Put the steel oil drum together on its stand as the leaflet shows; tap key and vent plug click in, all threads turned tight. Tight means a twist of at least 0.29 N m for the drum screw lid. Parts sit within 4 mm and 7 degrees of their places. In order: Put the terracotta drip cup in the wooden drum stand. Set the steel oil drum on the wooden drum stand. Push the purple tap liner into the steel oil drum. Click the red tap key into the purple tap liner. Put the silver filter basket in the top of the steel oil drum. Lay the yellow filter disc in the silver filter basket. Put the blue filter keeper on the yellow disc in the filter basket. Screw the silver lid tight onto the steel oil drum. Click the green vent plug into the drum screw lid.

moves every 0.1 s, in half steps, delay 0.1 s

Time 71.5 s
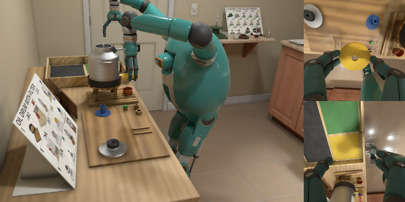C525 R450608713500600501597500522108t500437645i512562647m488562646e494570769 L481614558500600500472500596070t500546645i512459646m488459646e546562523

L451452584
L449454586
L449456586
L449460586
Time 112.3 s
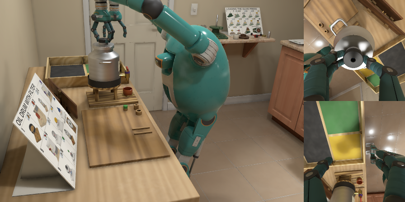C525 R450608713500600501597499522108t500437645i512562647m488562646e494570769 L444593620501600500414501551038t500527645i512471646m488471646e505548580

L504500502502598500500e494508495
L504500500502600500500
L504500500500600500500
L504500500500598500500
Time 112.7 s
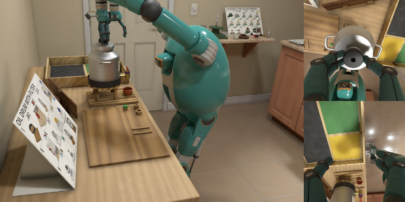C525 R450608713500600501597499522108t500437645i512562647m488562646e494570769 L444594621501600500471500596038t500527645i512471646m488472646e503551578

L504500498502598498500
L504500498502598498500
L502500498502592500500e498506494
L502500496502578500500
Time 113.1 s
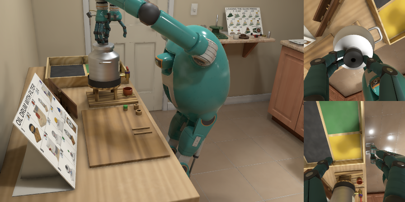C525 R450608713500600501597499522108t500437645i512562647m488562646e494570769 L445594621501600500542500591038t500527645i512471646m488472646e502554576

L502500496502556500500
L502500498500528498500
hold
hold
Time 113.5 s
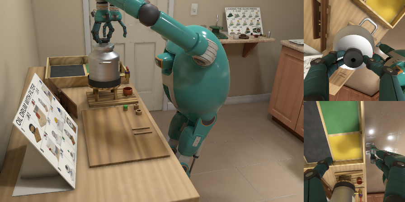C525 R450608713500600501597499522108t500437645i512562647m488562646e494570769 L445594620501600500570499571038t500527645i512471646m488472646e501555575

hold
L502498498502508500500t500469486i500527491m500526491
L502498498502516500500t500460478i500535487m500534487
L502500496500520500500t500458477i500536486m500535486
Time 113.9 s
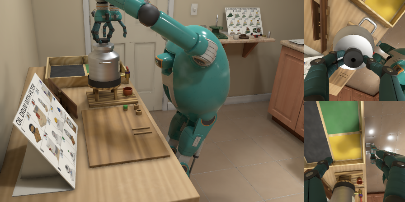C525 R450608713500600501597499522108t500437645i512562647m488562646e494570769 L445594620501600500574499568038t500527645i512471646m488472646e501555575

L502498498500520498500t500458476
L500498498500520498500
L500500498502522498500
L502498498502522500500
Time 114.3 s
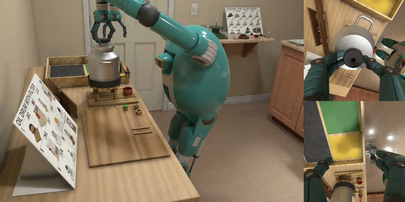C525 R450608713500600501597499522108t500437645i512562647m488562646e494570769 L445594620501600500583499555038t500526645i512471646m488472646e501556575

L502498496500520500500
L502498498500520498500
L500500498500520498500
L500500498502522498500
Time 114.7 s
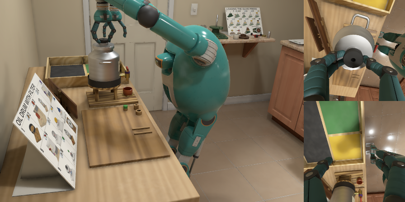C525 R450608713500600501597499522108t500437645i512562647m488562646e494570769 L445594620501600500591499541037t500526645i512471646m488472646e501556575

L502498498502522498500
L500498496500520498500
L500500498500520500500
L502500498500522500500
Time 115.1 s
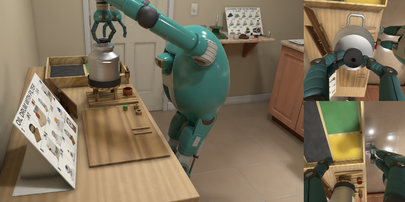C525 R450608713500600501597499522108t500437645i512562647m488562646e494570769 L445594620501600500597499526037t500526645i512471646m488472646e500557575

L502498498500522498500
L500498498500520498500
L500498498502520498500
L500498496502522498500
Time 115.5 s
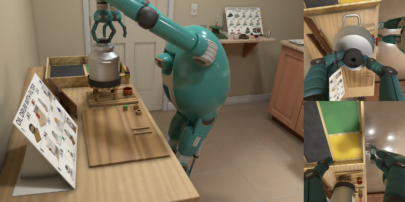C525 R450608713500600501597499522108t500437645i512562647m488562646e494570769 L445594620500600500600500508037t500526645i512471646m488472646e500558574

L500498496500522498500
L500500498500520498500
L502500500500520498500
L502500498500522498500
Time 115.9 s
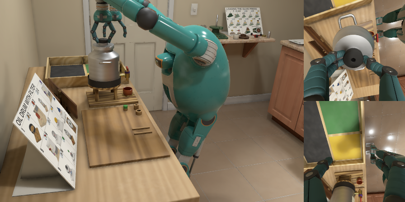C525 R450608713500600501597499522108t500437645i512562647m488562646e494570769 L445594620501600500600500492037t500526645i512471646m488472646e499559574

L500498498500522498500
L500498498500522498500
L500498498500522498500
L500498498500522498500
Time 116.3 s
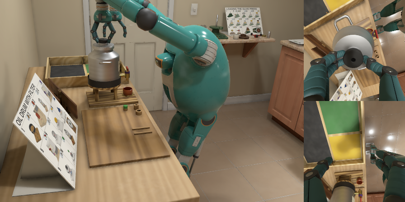C525 R450608713500600501597499522108t500437645i512562647m488562646e494570769 L445594620501600500597499475037t500526645i512471646m488472646e499560574

L500500498500520500500
L500500498500520500500
L500498498500522498500
L500498498500522498500e498496506
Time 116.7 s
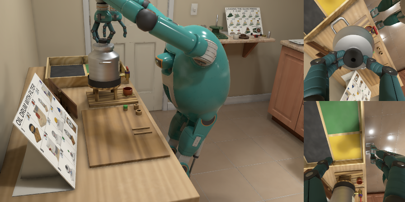C525 R450608713500600501597500522108t500437645i512562647m488562646e494570769 L445594620500600501592500460037t500526645i512471646m488472646e499560574

L500498498500520498500
hold
L500498498498504498500
hold
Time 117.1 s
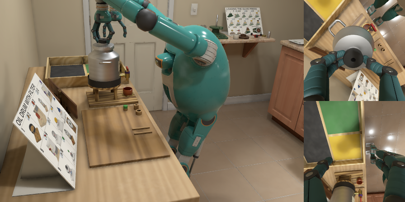C525 R450608713500600501597499522108t500437645i512562647m488562646e494570769 L445594619501600501588500452037t500526645i512471646m488472646e499560573

hold
L500498498500498500500
Lt500467485i500528491m500527491
L500498498500496498500t500488497i500510498m500510498
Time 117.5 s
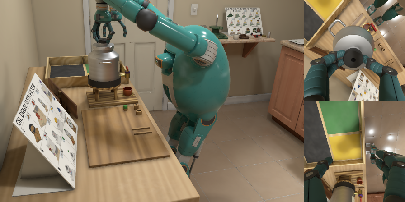C525 R450608713500600501597499522108t500437645i512562647m488562646e494570769 L445594619500600501588500452038t500526645i512471646m488472646e499560574

Lt500501500i500499500m500499500
Lt500502500i500498500m500498500
Lt500503500i500497500m500497500
Lt500503500i500497500m500497500
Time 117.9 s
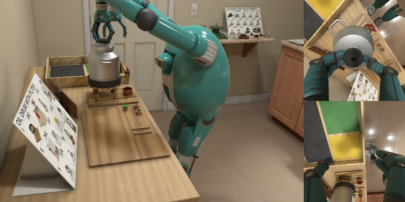C525 R450608713500600501597499522108t500437645i512562647m488562646e494570769 L445594619501600501588500453043t500529645i512468647m488469647e499560574

Lt500507500i500494500m500494500
Lm500496500
Li500498500
Lt500502500
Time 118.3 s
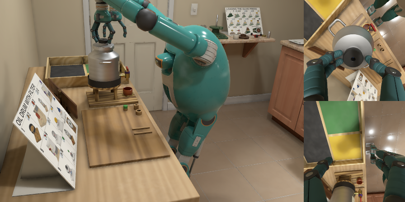C525 R450608713500600501597499522108t500437645i512562647m488562646e494570769 L445594619501600501588499453055t500537645i512464647m488465647e499560574

Li500501500
Lt500501500
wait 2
L500500500500498500500
L500500500500492500500
L502500500498474500500
L502500500498454500500
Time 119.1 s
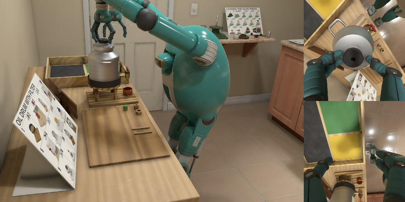C525 R450608713500600501597499522108t500437645i512562647m488562646e494570769 L445594619501600501590499456056t500537645i512464647m488465647e499560574

L500500502500432500500
L500500502500416500500
L500500502498408500500
L500500504498406502500e508482503
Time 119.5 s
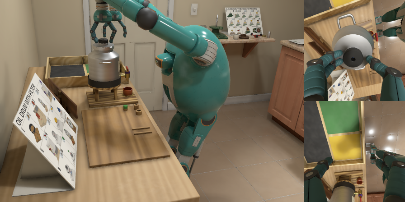C525 R450608713500600501597499522108t500437645i512562647m488562646e494570769 L445594619502600500599498511056t500537645i512464647m488465647e500558574

L500500504498404502500
L500500502500408500500t500496500i500504500m500504500
L500498500500422500500t500495500i500505500m500505500
L498500500500438500500t500495500i500505500m500505500
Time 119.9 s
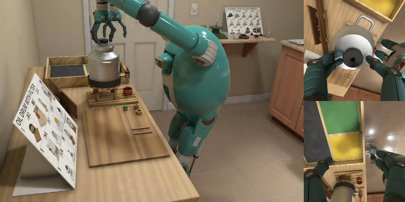C525 R450608713500600501597500522108t500437645i512562647m488562646e494571769 L445594620501600500575499566054t500536645i512464647m488465647e501556575

L498500500500464500500t500495500i500505500m500505500
Lt500495500i500505500m500505500
Lt500495500i500500499m500505500
Lt500499500i500501500m500501500
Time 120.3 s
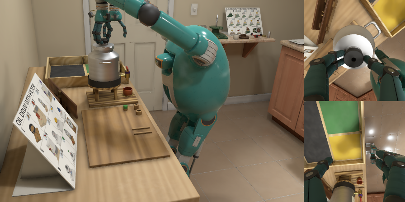C525 R450608713500600501597499522108t500437645i512562647m488562646e494571769 L445594620501600501552499585043t500530646i512469647m488471647e501555575

L502500502500502500500t500489497i500510498m500509498
L502500502500510500500t500474490i500523494m500521493
L500500500500518500500t500461480i500534488m500533487
L500500500500522500500t500459477i500536485m500535485
L502498500500522500500t500459477i500536485m500535485
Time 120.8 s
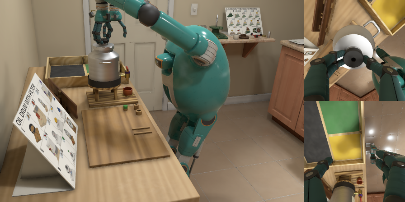C525 R450608713500600501597499522108t500437645i512562647m488562646e494571769 L445594620501600500558499581038t500527645i512471646m488473646e501555575

L502498500500522500500
L500498500500522500500
L500498500502520500500
L500498500502520500500
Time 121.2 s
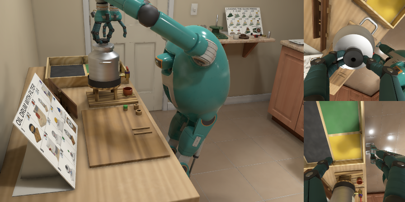C525 R450608713500600501597499522108t500437645i512562647m488562646e494571769 L445594620501600500571500571037t500526644i512471646m488473646e501556575

L500498500500522500500
L500498500500522498500
L502498500500522498500
L502498500500522500500
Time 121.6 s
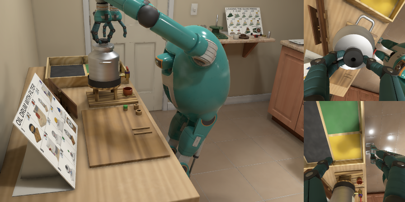C525 R450608713500600501597500522108t500437645i512562647m488562646e494571769 L445594620501600500581499558037t500526644i512471646m488473646e500556575

L500498500502522500500
L500498500502520498500e502498502
L500498500500520498500
L502498500500522500500
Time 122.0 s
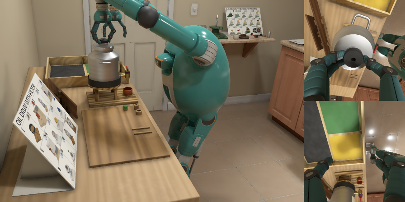C525 R450608713500600501597499522108t500437645i512562647m488562646e494571769 L445594620501600500589499545037t500526645i512471646m488473646e500557575

L502498500502522500500
L500498500502522498500
L500498500500522498500
L502498500500520500500
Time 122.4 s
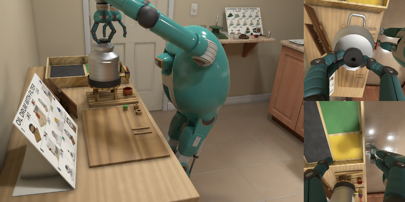C525 R450608713500600501597499522108t500437645i512562647m488562646e494571769 L445594620501600500596499529037t500526645i512471646m488473646e500557574

L502498500500520500500
L500498500500522498500
L500498500500522498500
L502498500502522500500
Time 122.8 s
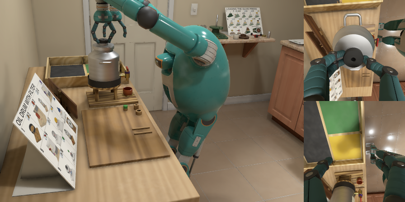C525 R450608713500600501597499522108t500437645i512562647m488562646e494571769 L445594620501600500599499514037t500526645i512471646m488473646e500558574

L502498500502522500500
L500498500500522498500
L500498500500522498500
L502498500500520498500
